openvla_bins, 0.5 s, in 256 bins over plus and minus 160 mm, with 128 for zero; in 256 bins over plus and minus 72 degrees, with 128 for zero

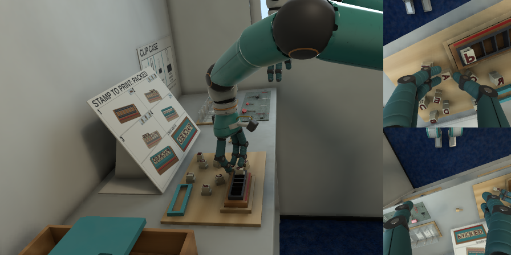R 271 -172 990, 15 93 35, -50 37 -78, 126, tips 0 -75 146, 12 74 147, -12 74 147. L 107 96 864, 16 92 35, -64 36 -68, 20, tips 0 19 146, 12 -19 147, -12 -18 147. Camera 446, -15 -93 -35

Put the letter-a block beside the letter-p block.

128 128 128 128 128 128 255 128 128 128 128 128 128 128 128 128 129 131 129 128 128 128 20 128 123 127 128 132 127 128 133 127
